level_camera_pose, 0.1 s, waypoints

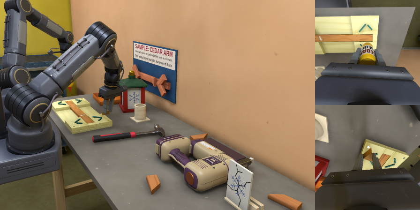R -239 469 1360, -17 98 6, -55 -4 -83, 26. L -505 369 1639, 0 100 0, -43 0 90, 40. Base. Camera 1411, 0 31 95, 100 -1 0
R440617590483598506445496417026 L374592660500600500457500590040 B500500500

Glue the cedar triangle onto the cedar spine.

R437617591480598504453494412022 L374592660500600500455500590036 B500499500
